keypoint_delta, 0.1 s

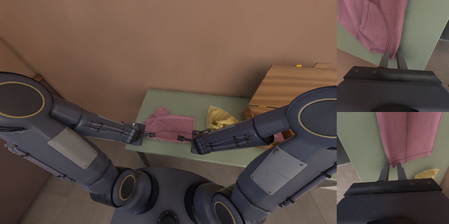R 150 623 274, 7 90 44, 13 -44 89, 22. L -153 624 315, 6 90 44, -13 44 -89, 22. Base. Camera 651, 0 79 62, 100 0 0

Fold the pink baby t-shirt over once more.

R500485500498505487500504497 L501485501498503490498506492 B500500500
